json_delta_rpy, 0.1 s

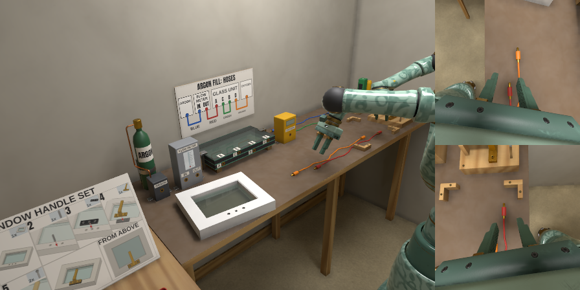R 483 -284 118, 9 -48 -87, -98 -21 1, 38. L 485 244 118, 12 49 -86, 97 -23 1, 38. Base. Camera -255 1276 749, 75 -50 -43, -59 -80 -9

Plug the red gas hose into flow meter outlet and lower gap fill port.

{"right": {"position": {"x": 5.2, "y": -11.1, "z": -13.4}, "rotation": {"roll": 0.0, "pitch": -0.1, "yaw": -3.0}}, "left": {"position": {"x": 4.9, "y": -9.3, "z": -11.5}, "rotation": {"roll": -0.1, "pitch": -0.1, "yaw": 3.6}}}
